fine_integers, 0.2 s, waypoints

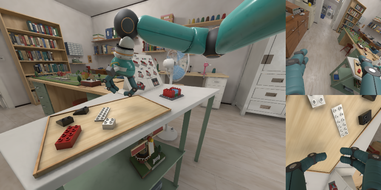R 500 -267 80, 31 -2 -95, 83 49 26, 29, tips 0 -24 129, 12 23 130, -12 22 131. L 155 416 380, 93 1 -37, 15 -92 37, 126, tips 0 75 145, 12 -74 147, -12 -74 147. Base. Head -45 19. Camera 168 -66 203, 67 -67 -33, -71 -71 0
50008,-26657,8001,14434,24538,2035,2937,0,-2384,12924,1151,2277,13012,-1152,2250,13094,15523,41636,37980,23771,5022,16197,12610,0,7515,14544,1152,-7410,14652,-1151,-7410,14652,0,0,0,-7865,3310

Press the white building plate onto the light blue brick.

50615,-23009,7135,12984,27146,966,2942,0,-2342,12902,1151,2286,13003,-1152,2261,13047,15529,41651,37969,23766,5018,16195,12610,0,7516,14543,1152,-7410,14652,-1152,-7410,14652,-6,-19,0,-7856,3306
